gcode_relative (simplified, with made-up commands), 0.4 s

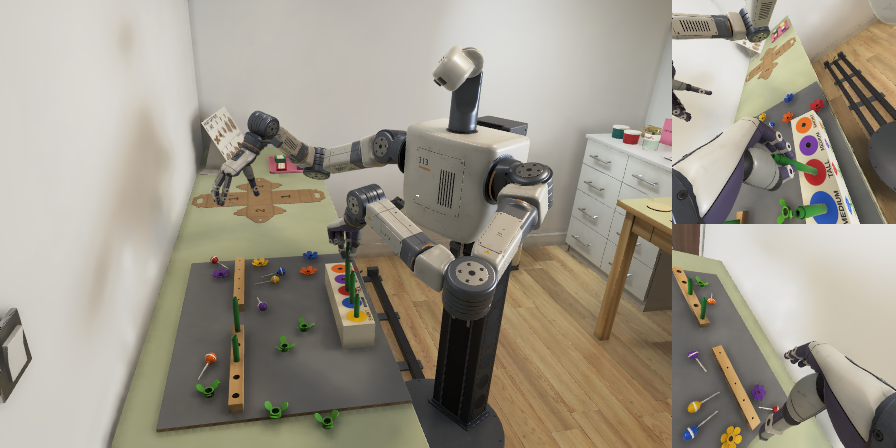R 470 -450 280, 0 0 -100, 100 0 0, 96, tips 15 -12 123, 21 106 124, 4 106 125, -13 107 122, -28 104 102. L 338 -105 190, 2 -2 -100, 25 97 -2, 5, tips 16 -34 125, 24 -54 125, 6 -54 125, -10 -43 56, -22 -42 51. Base. Camera 1101 789 806, -57 -71 -41, -78 62 1

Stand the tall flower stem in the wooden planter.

T2 G91 G1 X0.1 Y-0.2 Z-9.7 A0.0 B0.0 C0.0 S0.0
